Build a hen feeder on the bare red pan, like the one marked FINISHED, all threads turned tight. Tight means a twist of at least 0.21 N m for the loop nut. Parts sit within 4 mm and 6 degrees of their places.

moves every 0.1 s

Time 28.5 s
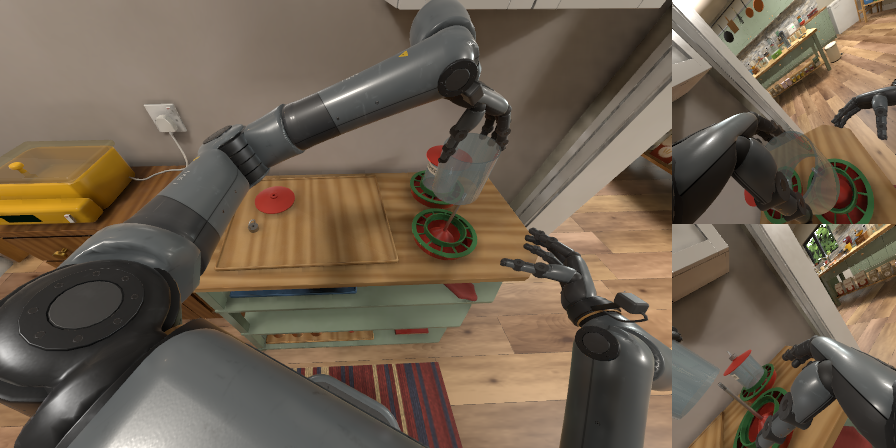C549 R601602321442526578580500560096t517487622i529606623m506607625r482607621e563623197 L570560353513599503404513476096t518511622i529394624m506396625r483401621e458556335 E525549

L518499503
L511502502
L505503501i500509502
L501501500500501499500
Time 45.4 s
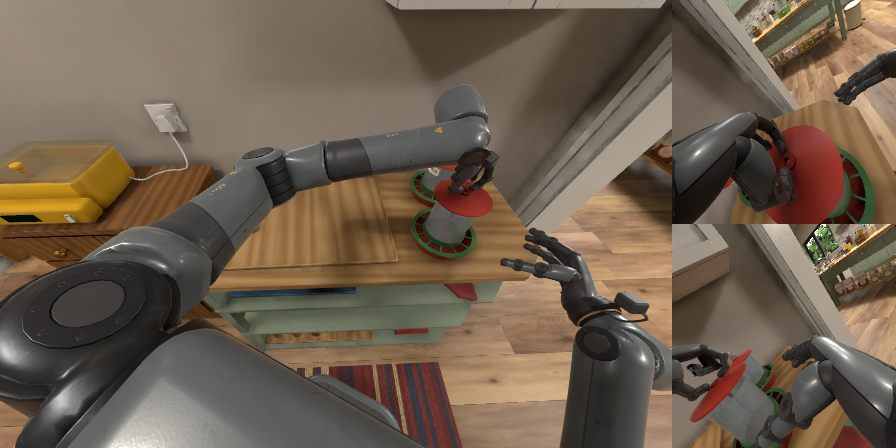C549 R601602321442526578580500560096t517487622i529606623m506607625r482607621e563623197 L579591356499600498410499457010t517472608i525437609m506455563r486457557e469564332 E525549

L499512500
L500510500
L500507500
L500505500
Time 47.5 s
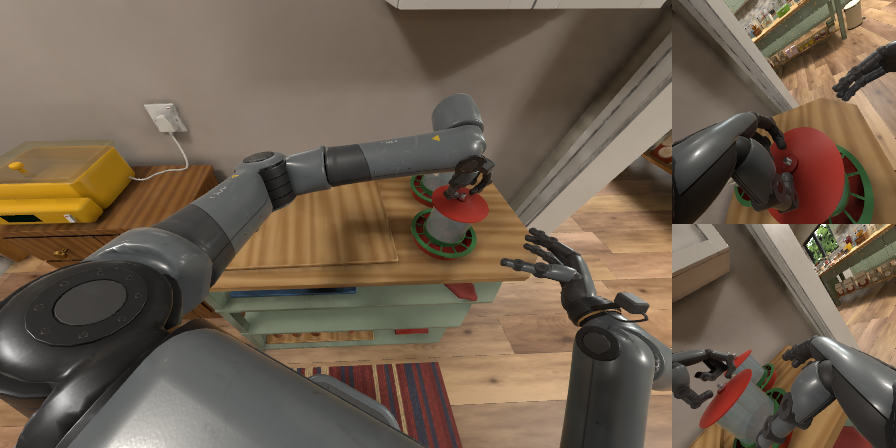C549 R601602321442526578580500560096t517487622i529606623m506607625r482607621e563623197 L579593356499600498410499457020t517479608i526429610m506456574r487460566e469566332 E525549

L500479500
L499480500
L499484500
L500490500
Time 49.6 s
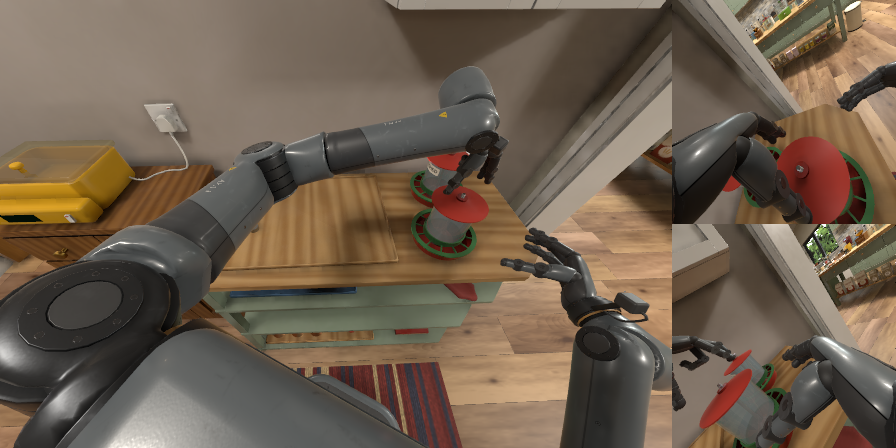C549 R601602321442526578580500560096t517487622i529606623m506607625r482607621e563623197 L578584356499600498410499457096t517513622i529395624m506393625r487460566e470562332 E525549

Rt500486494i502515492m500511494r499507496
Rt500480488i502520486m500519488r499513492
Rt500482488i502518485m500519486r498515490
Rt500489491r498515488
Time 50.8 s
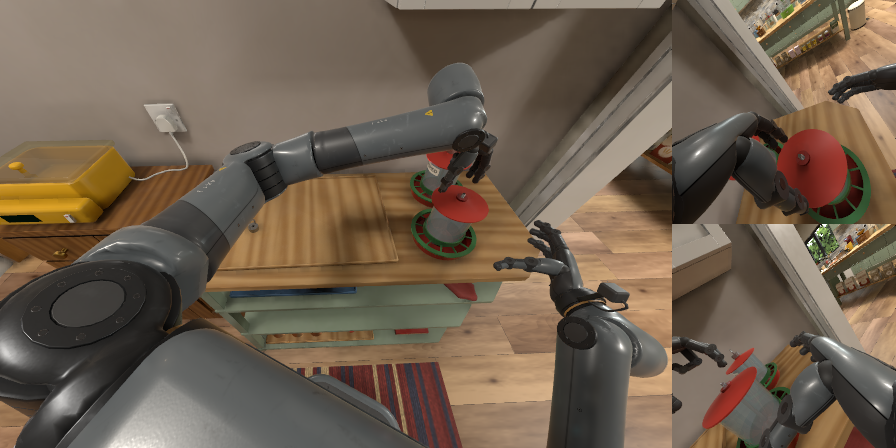C549 R597602326442526577580500560096t517464607i532630606m506631607r480631604e564623199 L571583356500600498411499455078t517501624i528408625m506405625r487460566e463562333 E525549

R483503521e502501513 L455497501500495501500t500488500i499511500m500512500
R483503521e505501512 L449498502500494501500t500489500i499511500m500512500
R484504521e505501512 L447500502500493500500t500489500i499511500m500512500
R484504521e505501513 L447502502499492500500t500499500i500501500m500501500
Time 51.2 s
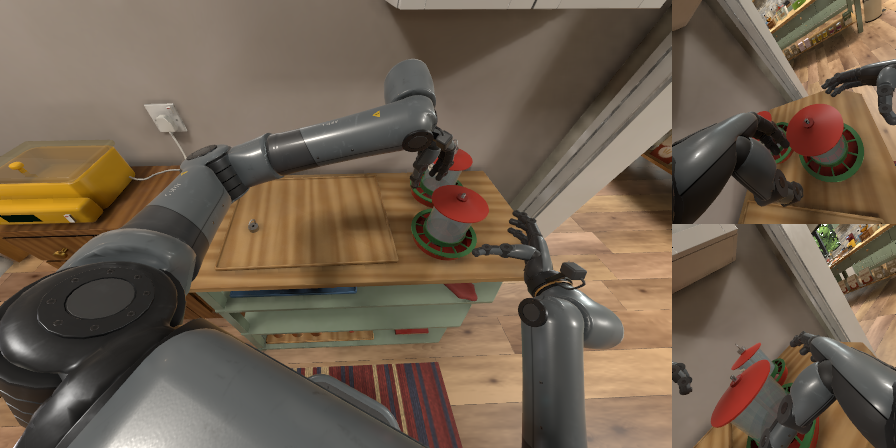C549 R591603334442526577580500560096t517464607i532630606m506631607r480631604e565623204 L554582357500600499414499448052t517488624i527420625m506419625r487460566e444564333 E525549

R484504521e504500514 L447504502499492501500t500493499i500503499m500503499r500500499e453496490
R484505520e504500514 L448506502500491501500t500499500i500503500m500503500r500500501e453494487
R485505519e504500513 L448507502500491501500t500496500r500500501
R488508516e503500511 L447508502500491501500t500495500i500503500m500502500r500500501
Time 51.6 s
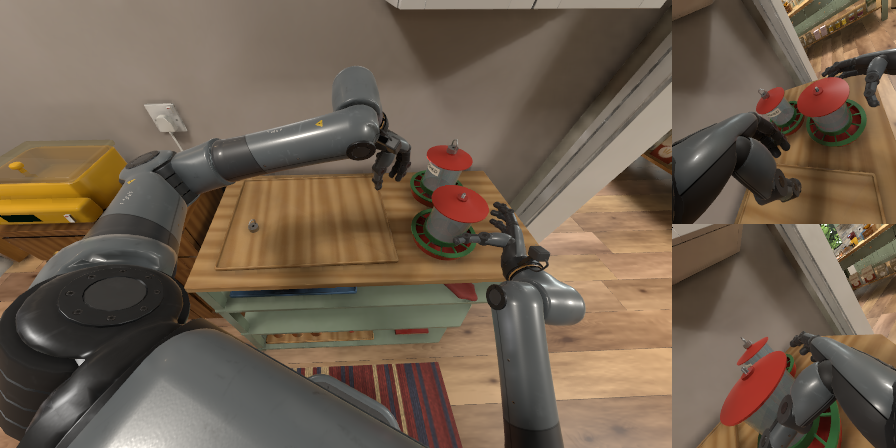C549 R584605344442526577580500560096t517464607i532630606m506631607r480631604e567623210 L528583358500600499423499436042t517483624i526425625m506425625r487460567e423563327 E525549

R492511510e499500507 L448509503500490501500t499500500i500501500
R496514504e497500502 L449510502500490501500t499500500
R499513501e497500500 L449511502500490501500t500501500
R500510500e499500499 L448512502500490500500
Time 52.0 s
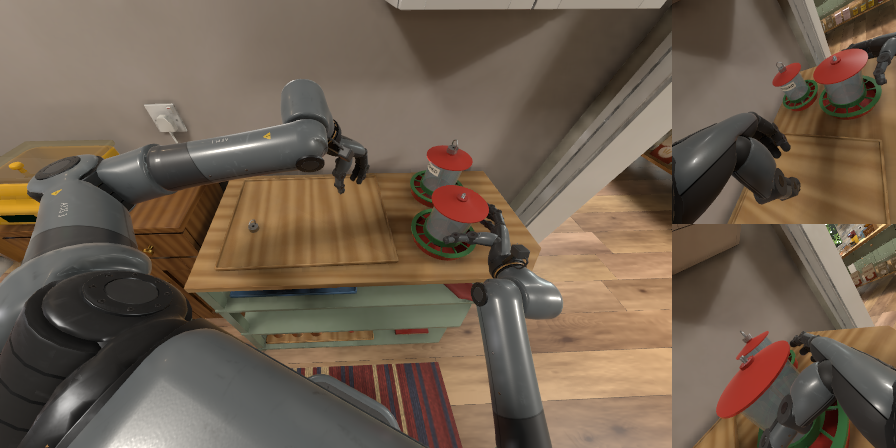C549 R582609347442526577580500560096t517464607i532630606m506631607r480631604e567624211 L508587359500600499432500427039t517481624i526426625m506425624r487460567e403557314 E525549

L449513503500490500500
L453513502500490501500
L464511501500492501500
L473509501500495501500
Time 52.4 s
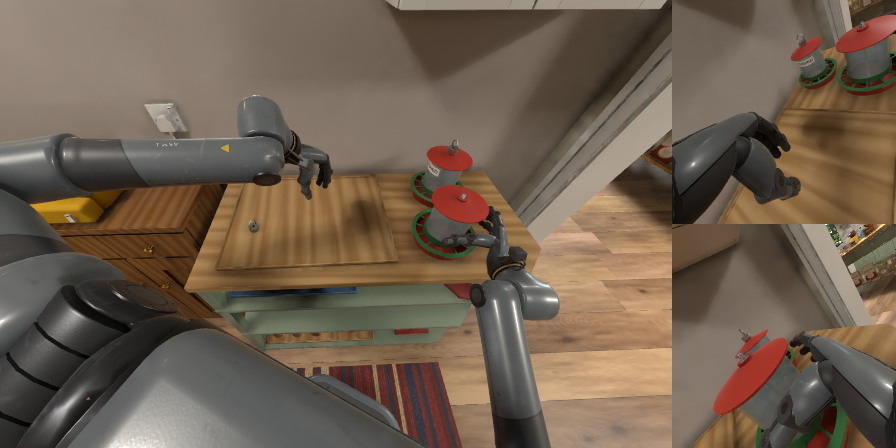C549 R582610347442525578580500560096t517464607i532630606m506631607r480631604e567624211 L486592361500600500444500417039t517481624i526426625m506425624r487460567e392539298 E525549

L477508501500496500500e513427474
L474510501500495500500e521429474
L463512502500493500500
L453515503500491500500
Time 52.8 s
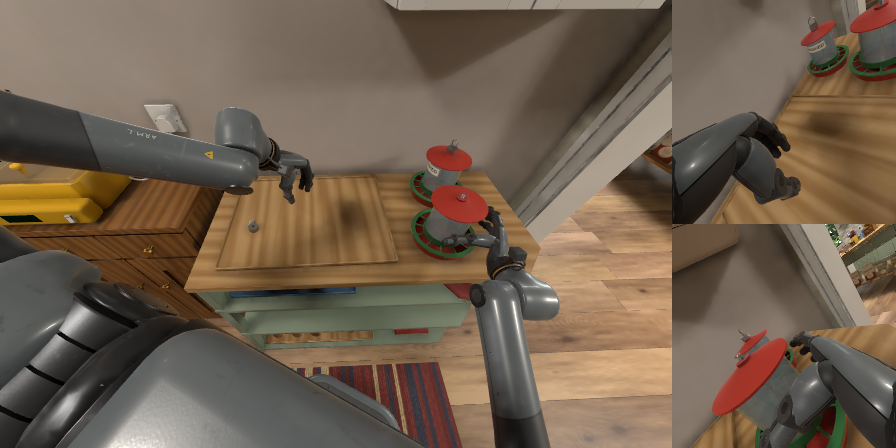C549 R581611347442525578580500560096t517464607i532630606m506631607r480631604e566624211 L473597361500600499451499413039t517481624i526426625m506425624r487460567e397512287 E525549

L449517503501491500500
L450520502500492500500
L452522502500493500500
L455522502500493501500
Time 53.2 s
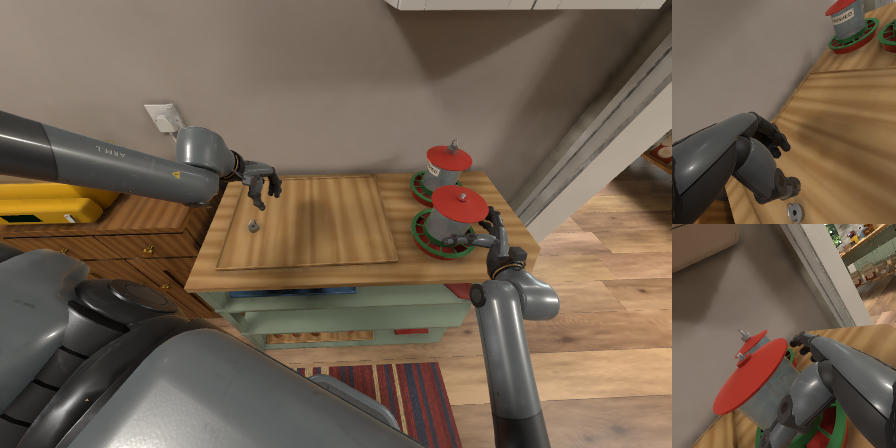C549 R582610347442525578580500560096t517464607i532630606m506631607r480631604e567624211 L452604363501600500461500408039t517481624i526426625m506425624r487460567e399506280 E525549

L461523501500494501500
L468522501500496500500
L477521501500497500500
L485519500
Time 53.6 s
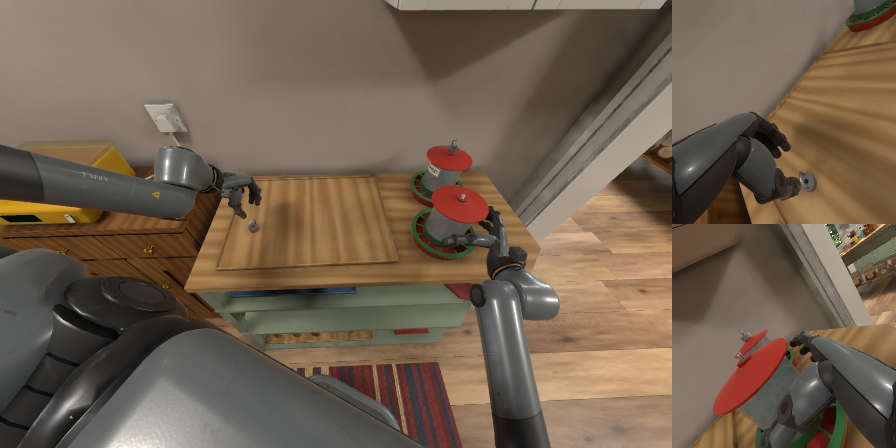C549 R582610347442525578580500560096t517464607i532630606m506631607r480631604e567624211 L439613363500600500468500405039t517481624i526426625m506425624r487460567e395511279 E525549

L493515499
L499510499500499500500
L500505500
hold
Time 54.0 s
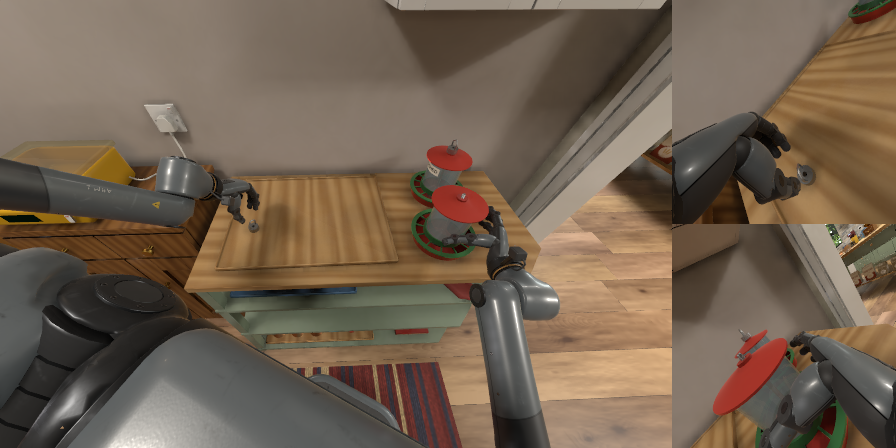C549 R582610347442526578580500560096t517464607i532630606m506631607r480631604e567624211 L437617363500600500469500405039t517481624i526426625m506425624r487460567e393515279 E525549

L500502499
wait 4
R500502500
hold
R500502500
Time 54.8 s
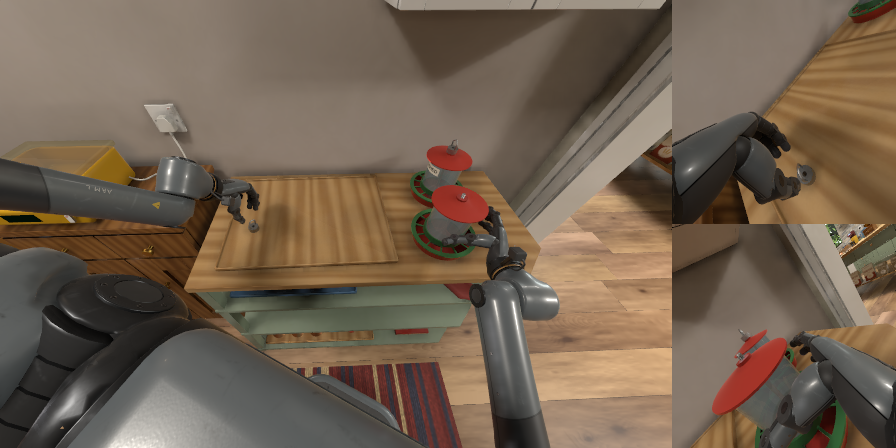C549 R582611347442525578580500560096t517464607i532630606m506631607r480631604e566624211 L437617363500600500469500405039t517481624i526426625m506425624r487460567e393515279 E525549

hold
hold
R496501505t500501501i500499501m500499501r500499501e503500504 L500507499
R492502510t500502501r500497503e505500508 L500514499
R490503515t500506504i500497502m500498501e505499512 L500522500
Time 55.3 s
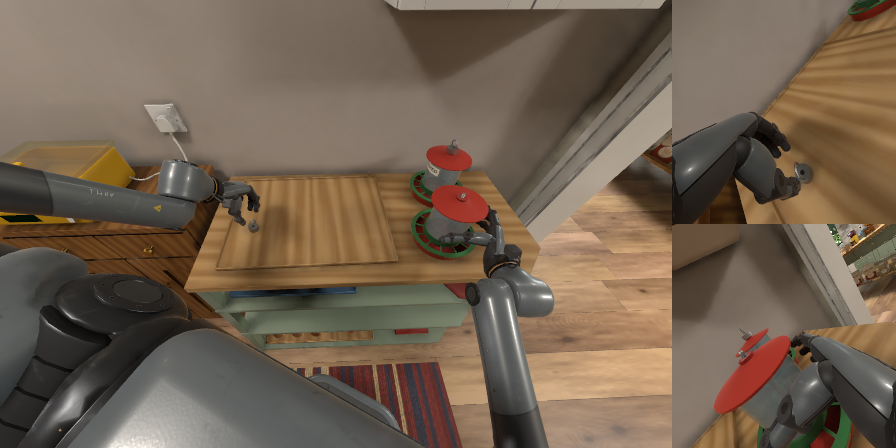C549 R580611349442526578580500560096t517464607i532629607m506630608r480629605e567623212 L437619363500600500469500405039t517481624i526426625m506425624r487460567e392517281 E525549

R489503516t500504503i499496504m500496504r500496503e504499513 L500526500
R492504511t500505506i499491508m500491508r501492507e501499509 L500524499
R495506505t500511508i499489509m500489509r501488509e498500505 L500520499t500497500i500503500m500503500
Rt500512508i499487509m500488509r501488509e498500502 L500515499t500495500i500505500m500505500
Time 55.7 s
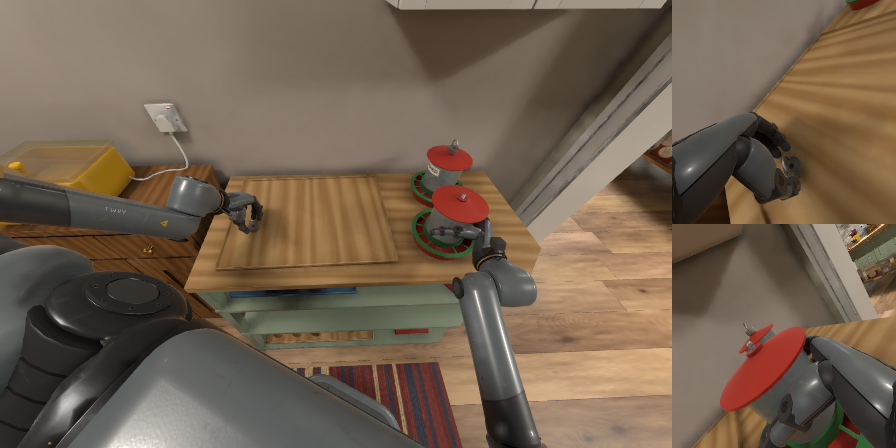C549 R576612354442526578580500560096t517472614i531621614m506622616r481621613e568623216 L437629363500600500469500405038t517481624i526426625m506426624r487460567e390523284 E525549

R500503500t500510505i499487508m500488508r501487508 L500511499t500495500i500505500
Ri500502498m500488506r501488506 L500506499t500495500i500505500m500505500
Rt500497499i501505496m500487504r501487503 Lt500496500i500505500m500505500
Rt500493497i500494503m500500499r500497501 Lt500496500i499505500m500505500
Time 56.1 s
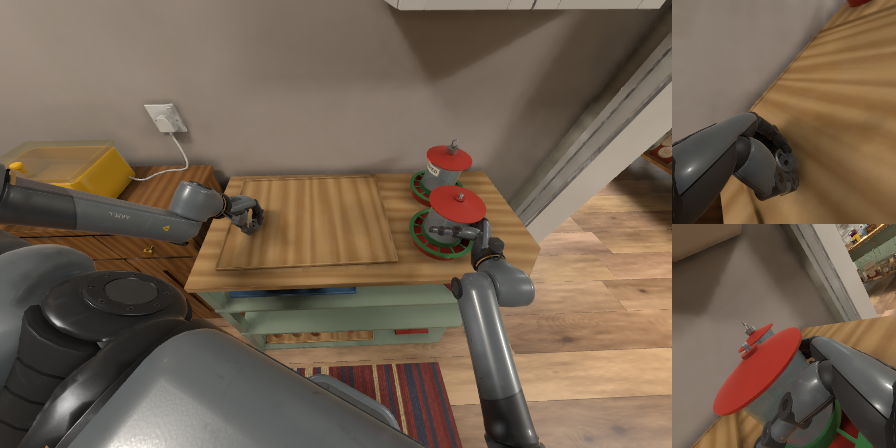C549 R576613354442525578580500560096t517481619i530617617m506607624r482606621e567623216 L437631363500600500469500405027t517476624i525432625m506433624r487460567e389525286 E525549

Rt499502501i499487506m500500499r500498501 Lt500501500i500501500m500505500
Rt500515505i499482507m500498500r500499501 Lt500499500i500502500m500501500
Rt500527506i498479507m500487502r500496501 Lt501489497i500506498m500503498r500500499
Ri499482505 Lt502480494i499510497m500506497r500500497
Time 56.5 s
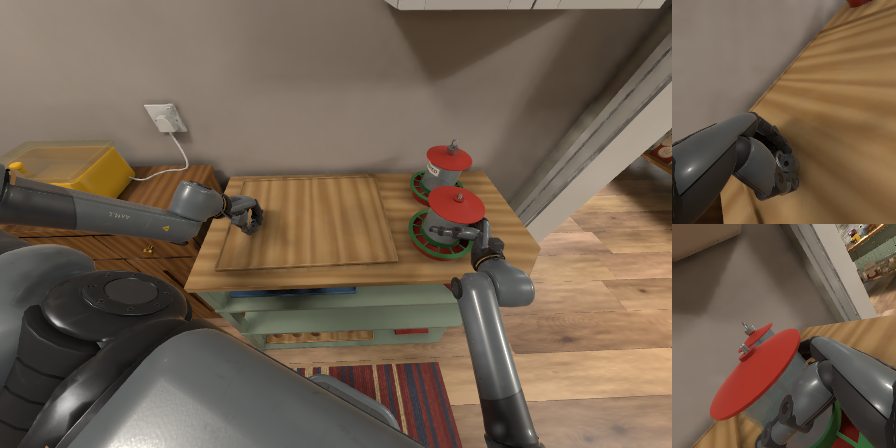C549 R576613354442525578580500560096t517486621i529605623m506603624r482604622e567623216 L437631363500600500469500405025t517475624i525433625m506435624r487460567e389525286 E525549

Ri499481505 Lt502475492i499512496m500510496
Ri499482505 Lt502477493i499513496r500500497
Ri499483504r500498500 L499498500r500500497
L500493500r500500497
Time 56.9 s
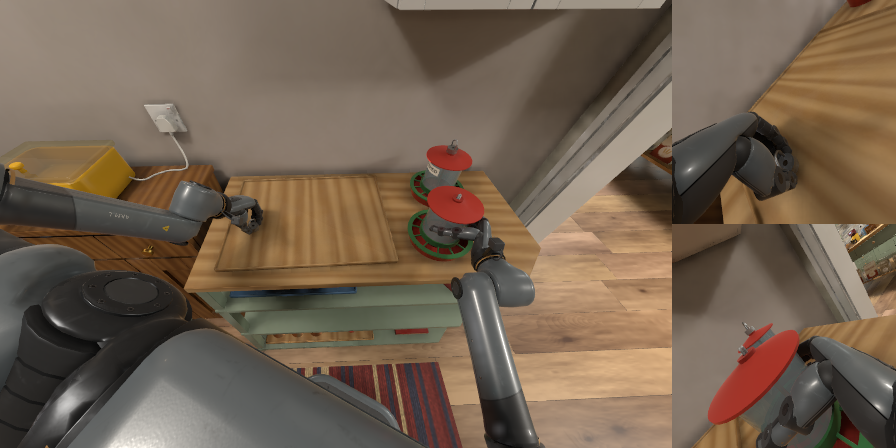C549 R576613354442525578580500560096t516485620i529607623m506600625r483601622e567623216 L437631363500600500469500405022t516473623i525434624m506435624r487460563e389525285 E525549

Rm500495501 L503488500r500500497
L508484499500499500500
R500501500 L519480498500496500500r500499497
L532479497500494500500
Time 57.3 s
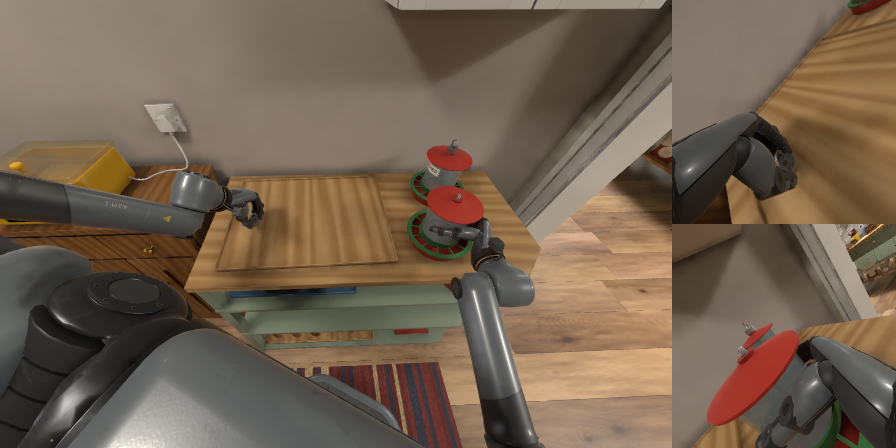C549 R576613354442525578580500560096t516485620i529607623m506600625r483601622e568623216 L441624363501600500471500404022t516473623i525434624m506435624r487459559e390521283 E525549

Rm500496500r500498500 L542480497500493501500
L549481497500491501500t504477493r500499498
R500503501 L551481497500490500500
R500504500 L552482497500489500500
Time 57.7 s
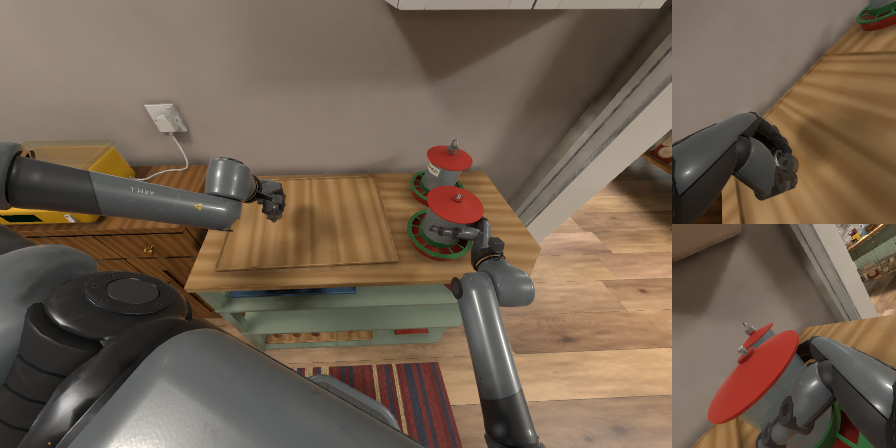C549 R576613354442525578580500560096t517485621i529608623m506601625r483601621e567623216 L461614362500600500484500401022t517473623i525434624m506435624r487458557e391526290 E525549

R500504500 L552483497500488500500
L552484497500487501500
Rt500515503i498480506r500497501 L553485498500486501500
Rt499513502i498481505m500495500 L553485498500486500500
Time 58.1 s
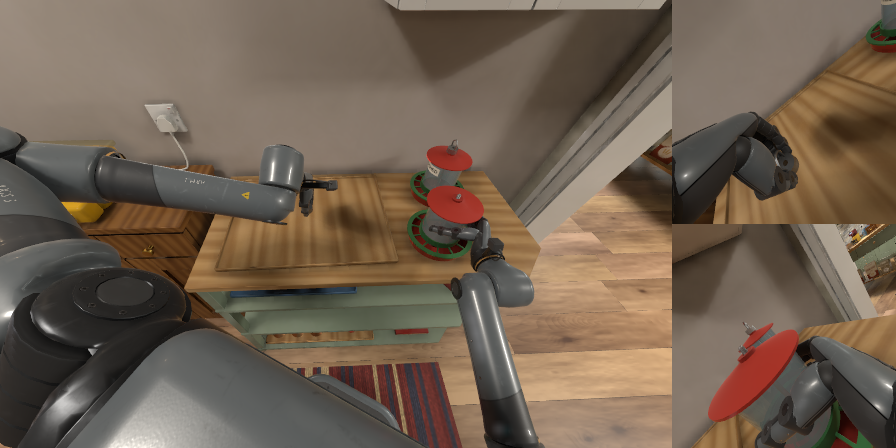C549 R576613354442525578580500560096t517485621i529610622m506602625r483601621e568623216 L481607360500600500500500400022t517473623i525434624m506435624r486458556e398542308 E525549

Rt499513502 L553486498500486500500e546531547
R501504500t499512502 L553486498500486501500
Rt498509501i498482505m500496500r500498500 L553486498500486501500
Rt498515502i498479505m500494500r500497500 L553487497500485501500e564507532
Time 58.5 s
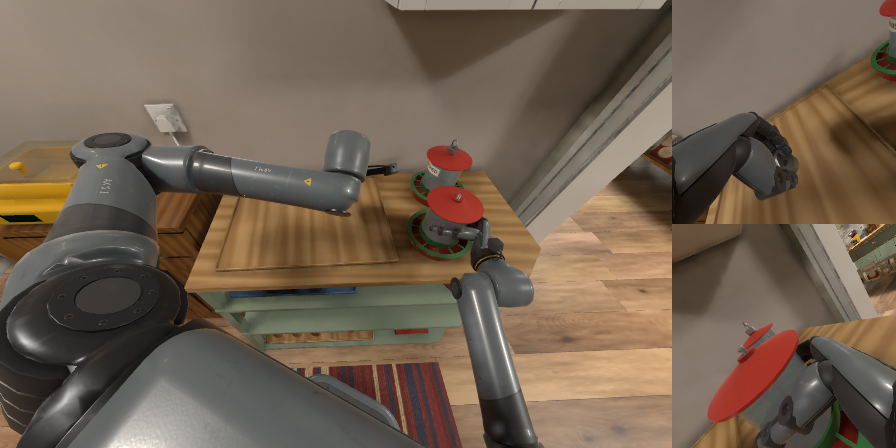C549 R576613354442525578580499560096t517486621i529609622m506601625r483601622e567623216 L506600359500600500524499403022t517473623i525434624m506435624r486458556e420555327 E525549

Rt498516503 L554487496500485500500e566488526
Rt498517503i498480505r500497501 L554486496500486500500e565474519
Re501500500 L553487497500487500500e564467511
L553488497500487500500e566464503
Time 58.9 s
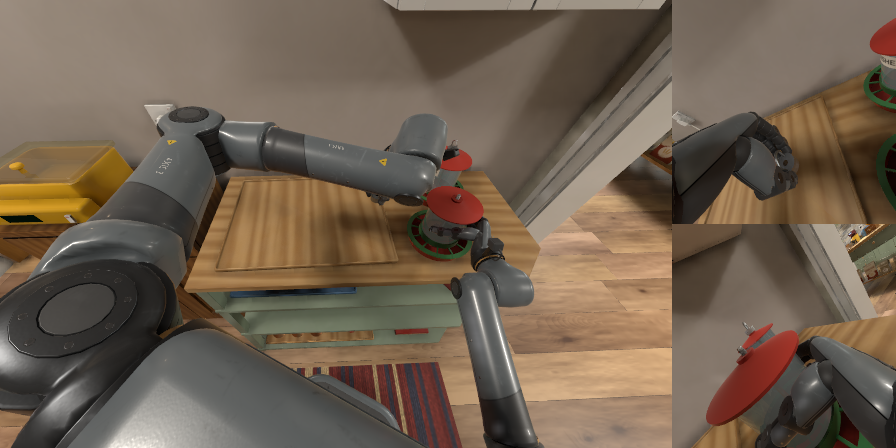C549 R576613354442525578580500560096t517484620i529607623m506600625r483599622e567623216 L529594357500600499545500410022t517473623i525434624m506435624r486458556e449547335 E525549

L554488497500487500500e565464495
L554487498500488499500e564466488
L553488498500489499500e562469481
L552489498500490499500e562473474
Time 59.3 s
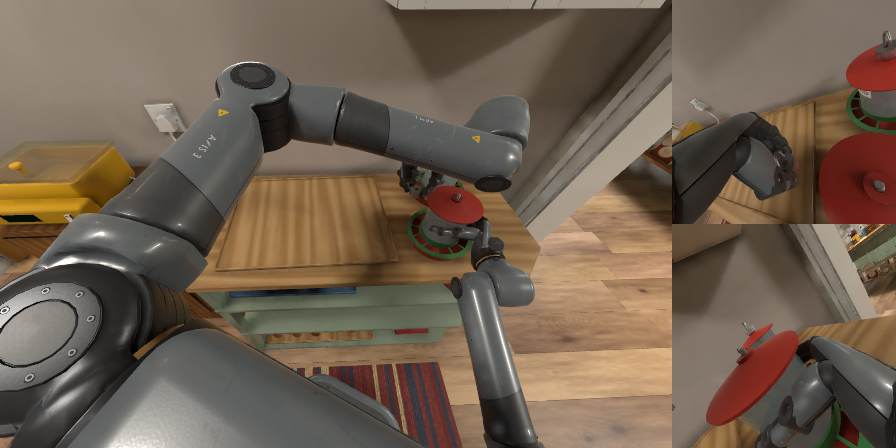C549 R576613354442525578580500560096t517484620i529607623m506600625r483599622e567623216 L552588355500600499560499420022t517473623i525434624m506435624r486458556e476533330 E525549

L548491498501492500500e557479469
L542493498501493499500e550489469
L534496499501495499500e540498472
L526499500500497499500
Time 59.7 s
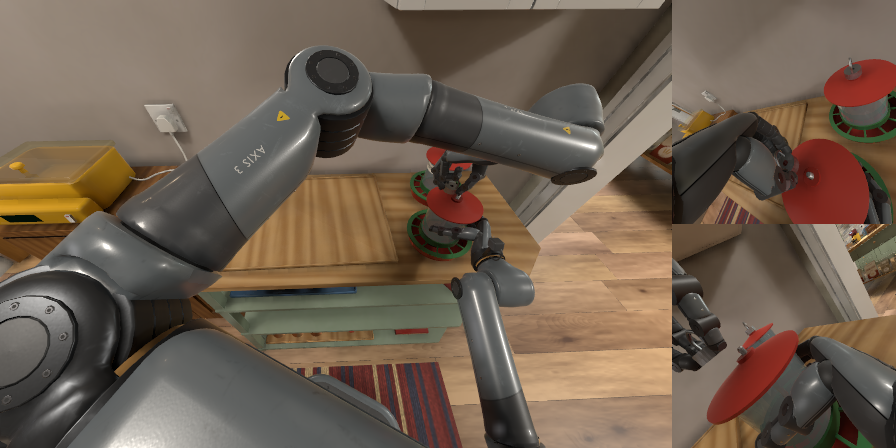C549 R576613354442525577580500560096t517485621i529607623m506601625r483600622e567623216 L570585354500600500569500427022t517473623i525434624m506435624r486458556e499528318 E525549

L518501501500498499500
L510504501
L504504501
Rt498514502i499481505m500496500r500498500 L501502501
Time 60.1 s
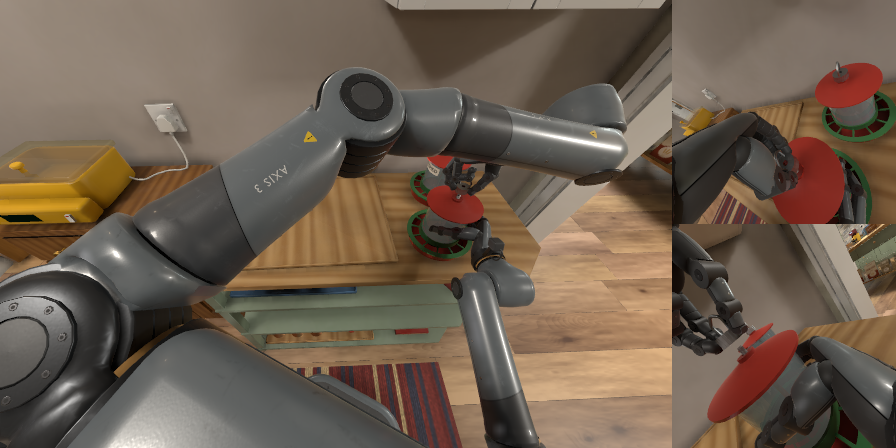C549 R576613354442525577580500560096t517485621i529609622m506602625r483601622e568623216 L576585354500600500570499429022t517473623i525434624m506435624r486458556e505531313 E525549

Rt498512502i499482505
Rt498509501i499483505m500496500
Rt497511502i499482505r500497501
Rt497515503i499480505m500495501r500496501 L500501500
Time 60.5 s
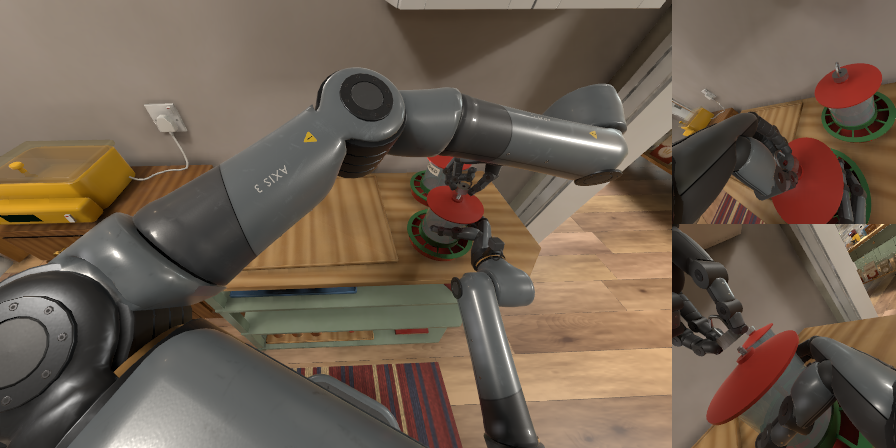C549 R576613354442525578580500560096t517485620i529607623m506600624r483600622e567623216 L576585354500600500570499428022t517473623i525434624m506435624r486458556e505531313 E525549

Rt498517503 L500503499t503479494i499512497r500499500
Rr500498500 L499507498500499501500t503480494i499511497
Rm500497500 L499510498t503481494m500509496
L500511499t503481495
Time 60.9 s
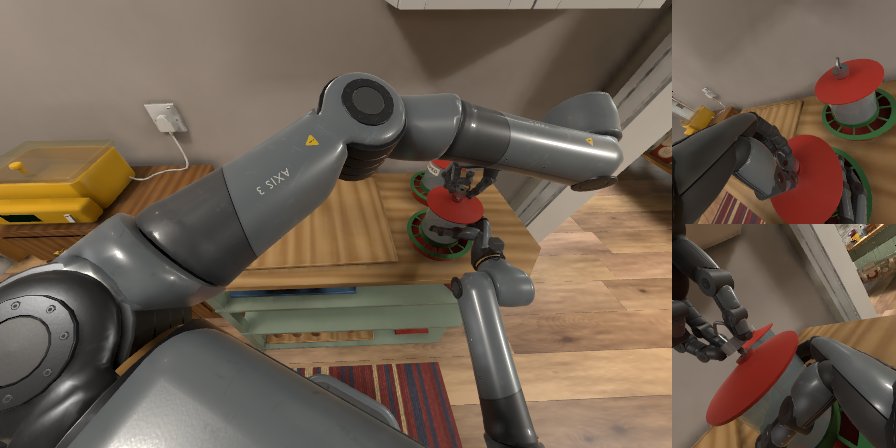C549 R576613354442525578580500560096t517484620i529606623m506600625r483599622e567623216 L576588353500600500571500429022t517473623i525434625m506435624r486457556e505533313 E525549

L500508500500507500500t502482495i499510497m500509497
L500505501500519499500
L500502501500531499500m500508497e471480519
L501502501500541499500
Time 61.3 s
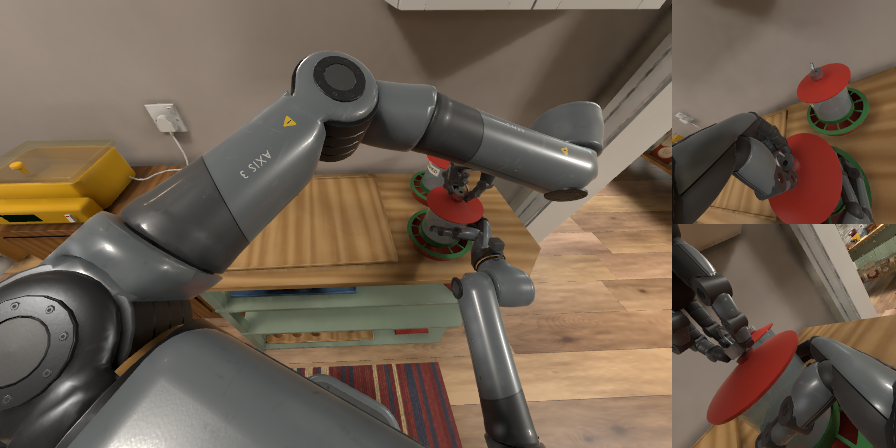C549 R577613354442525578580500560096t517485621i529607623m506601625r483600622e568623216 L576589354500600500543500410022t517473623i525434624m506435624r486457556e498529318 E525549

L501503501500547499500
L501502500500549499500
Rt498516503i499480505m500495500r500496501 L501502500500549500500e457492517
L501502499499549500500
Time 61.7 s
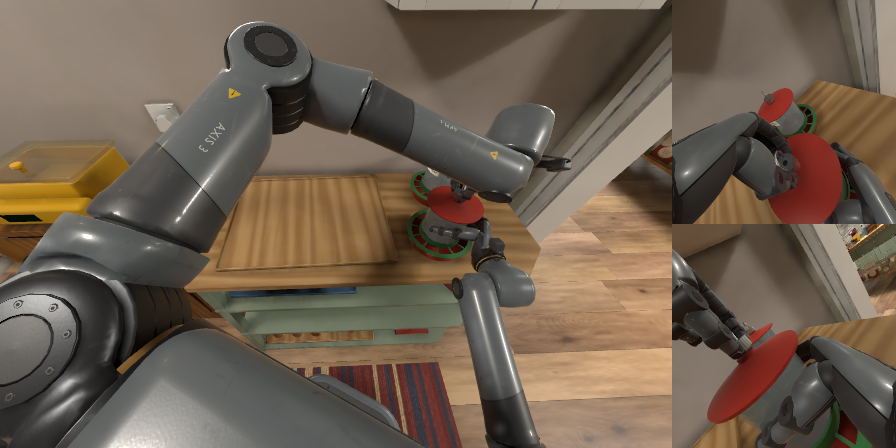C549 R577613354442525577580500560096t517485621i529608623m506601625r483600622e568623216 L576589353500600501481501402022t517473623i525434624m506435624r486457556e480525327 E525549

Rt497515502i499481505m500495500 L501502499499549499500e461500512
Rt498512502i499482505m500496500r500497501 L501502499499549499500
Rt497515502i499480505m500495500 L500502499499548499500
Rt497515502i499480505r500496501 L501502499499545499500e481507505
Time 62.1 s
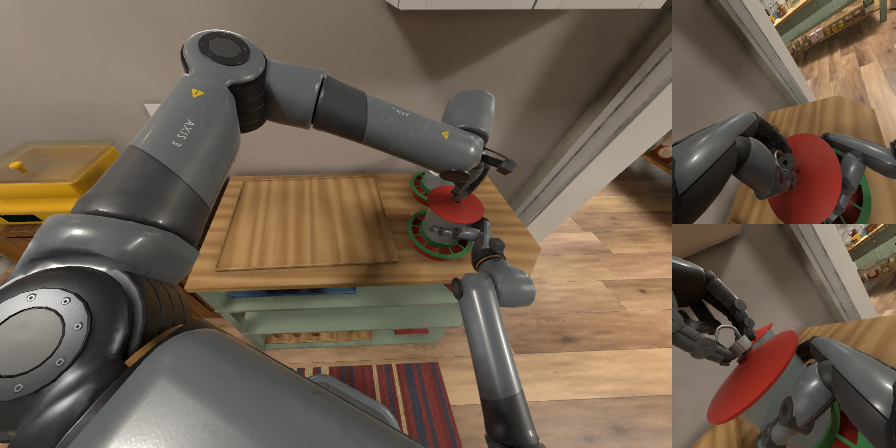C549 R577613354442525578580500560096t517485621i529607623m506601624r483600622e568623216 L576589353499600500416500446022t517473623i525434625m506435624r486457556e466527331 E525549

Ri499480505r500497501 L501502499500543499500
Ri499480505 L501502499500542499500
Ri499480505 L501502499500541499500e504529506
Ri499480505 L501501499500544500500e513541504
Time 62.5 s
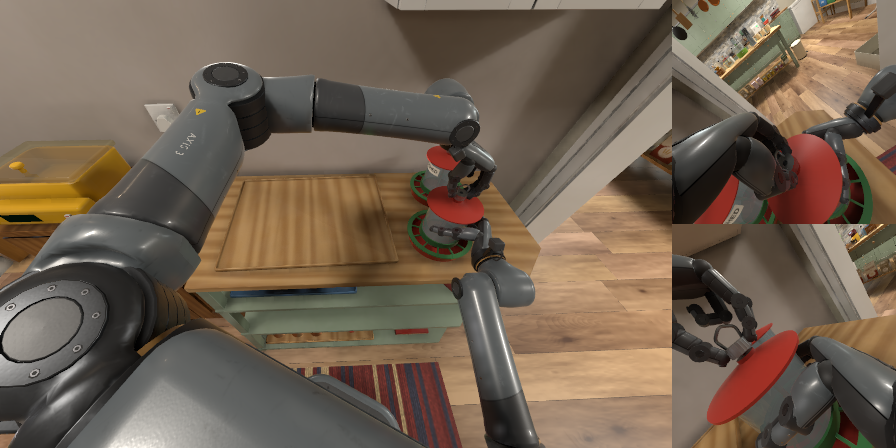C549 R577613354442525578580500560096t516485621i529607623m506601624r483600622e568623216 L576590353500600501400500505022t517473623i525434624m506435624r486457556e464535334 E525549

Ri499480505r500498500 L500501500500547500500
Ri499480505 L500502499500543500500
L501502499500535500500
L500502499500521500500
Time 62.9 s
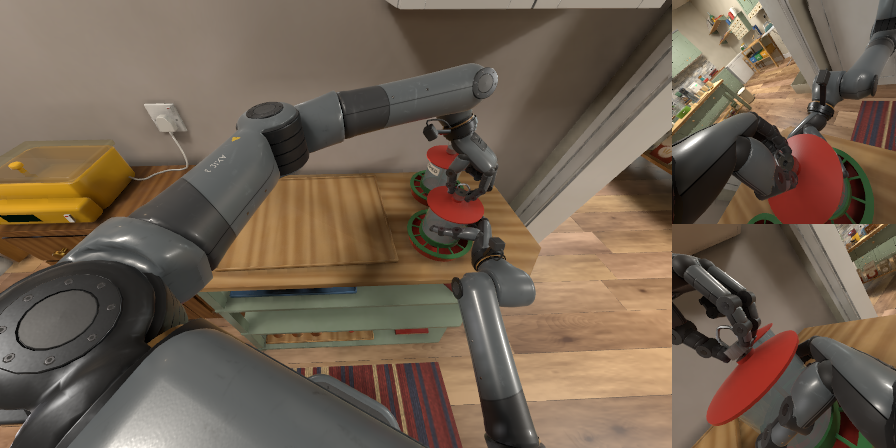C549 R577613354442525578580500560096t516485620i529607623m506600624r483600622e567623216 L576589353501600500416500554022t517473623i525434624m506435624r486457556e476546332 E525549

hold
L500501499500502501500
Rt498516503r500497500
hold
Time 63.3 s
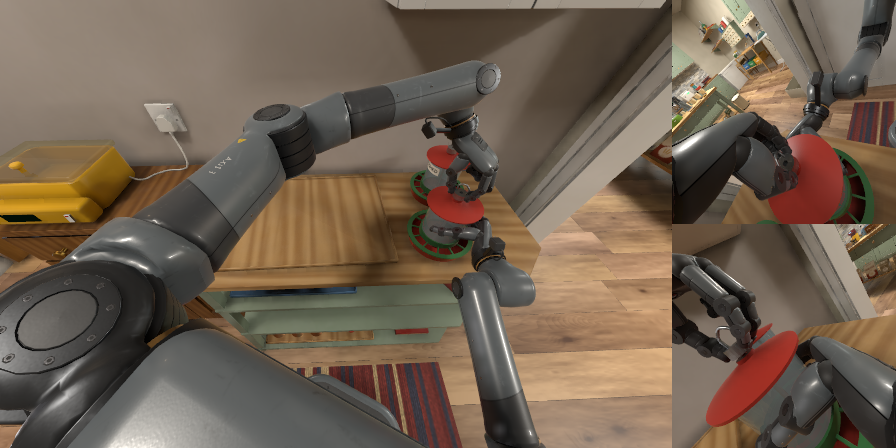C549 R577613354442525578580500560096t516484620i529606623m506600624r483599622e568623216 L576589353501600500421501561022t517474623i525434624m506435624r486457556e479546331 E525549

L500502499t502485496i499508498m500507497
Lt501494499i500503499m500503499
Lt500501500i500499500m500499500
hold
Ri499481505r500496501 Lt500501500i500498500m500498500
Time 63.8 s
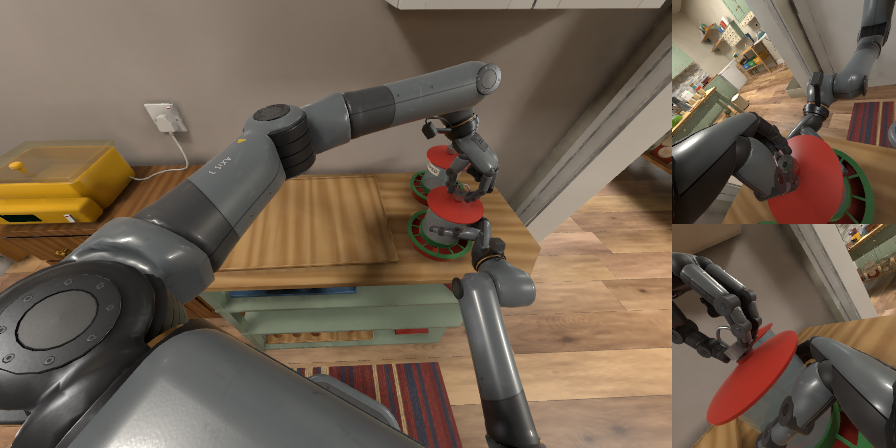C549 R577613354442525577580500560096t516485620i529607623m506600624r483600622e568623216 L576589353500600500421500561026t516476624i525434624m506434624r486457556e479546331 E525549

Lt500501500i500497500m500497500
Lt501503500i500495500m500496500
hold
Lm500497500r500501502
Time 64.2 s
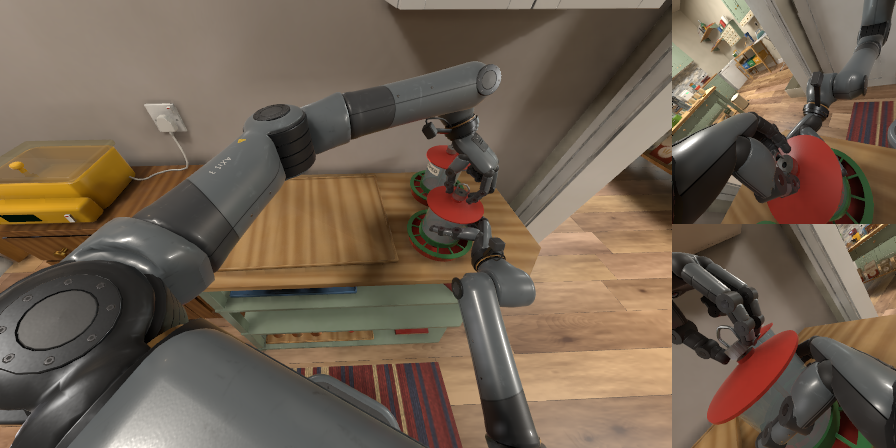C549 R576613354442525577580500560096t516485621i529607623m506601624r483600622e568623216 L576590353500600500420500561033t517479624i526429624m506430624r486457556e479546331 E525549

Lt500500499r500501505
Lt500499500r500501505
Lr500501505
L499502501500499500500r500501505
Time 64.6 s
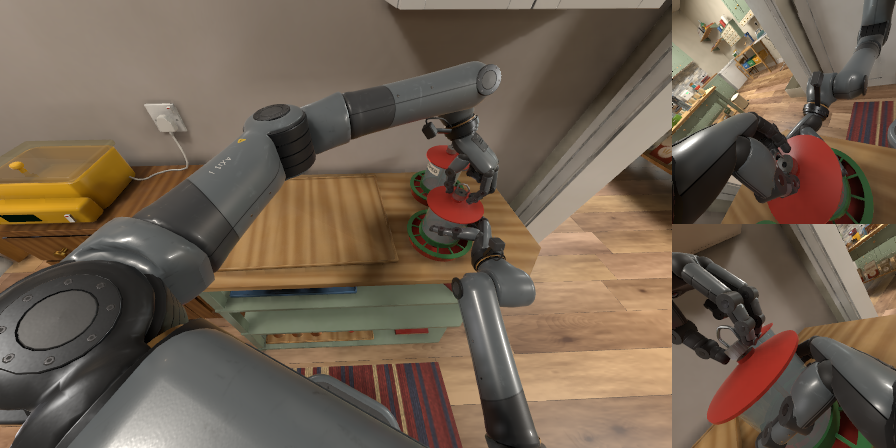C549 R576613354442525577580500560096t516485621i529607623m506601624r483600622e568623216 L576589353500600500420500560033t517478624i526428624m506428624r487459563e479546331 E525549

L499503501500489500500r500501504
L500503501500476500500r500501503
L500502500500465501500
L500501500500458501500e468479505
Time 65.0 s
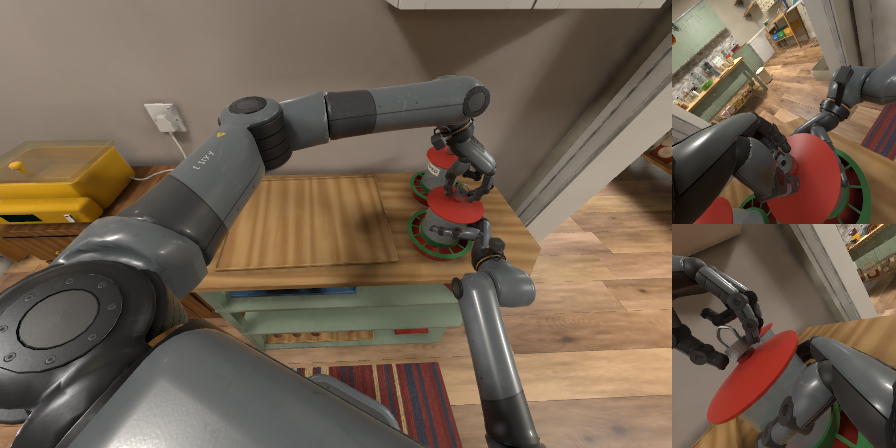C549 R576613354442525577580500560096t517485621i529607623m506601624r483600622e568623216 L576590353499600501405499533033t517478624i526428624m506428624r487460566e470545334 E525549

L501501500499456500500
L501502500499457499500
L501502500500457500500e493486499
L501502500500454500500e502495499
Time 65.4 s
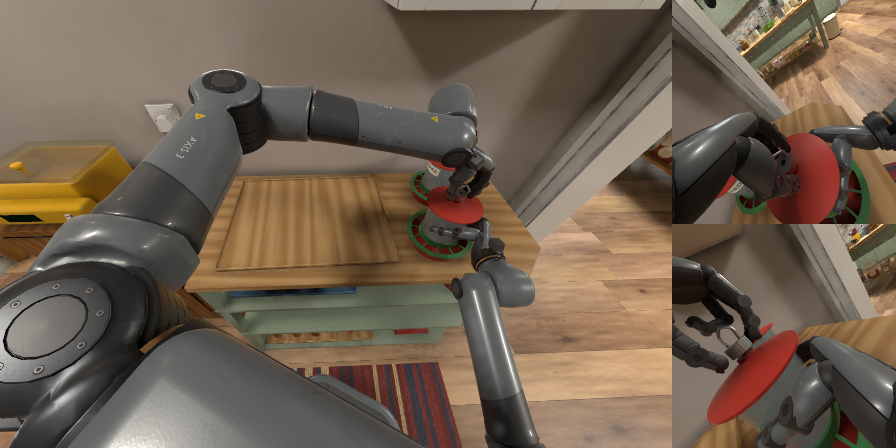C549 R576613354442525577580500560096t517486621i529607623m506601624r483600622e568623216 L576590353499600500408499462033t517478624i526428624m506428624r487460567e463537334 E525549

L501502500500450500500
L501502501500448500500
L502501502500447500500
L502501502500446501500e540496489
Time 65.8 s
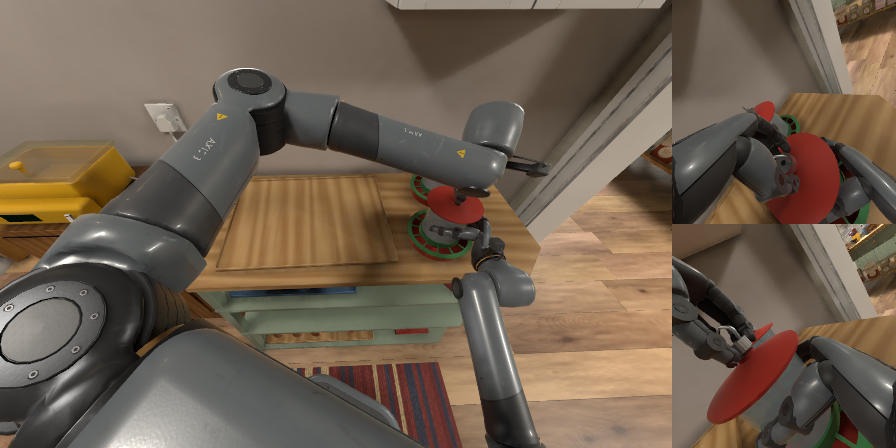C549 R576613354442525577580500560096t517486621i529607623m506601624r483600622e568623216 L576590353501600500460500408033t517478624i526428624m506428624r487460567e471536333 E525549

L501502502500446501500t500498500i500501500m500501500
L501501501500447501500t500495500i500504500m500504500e548500481
L500502501500448501500
L500501501500454502500t500496500i500504500m500504500
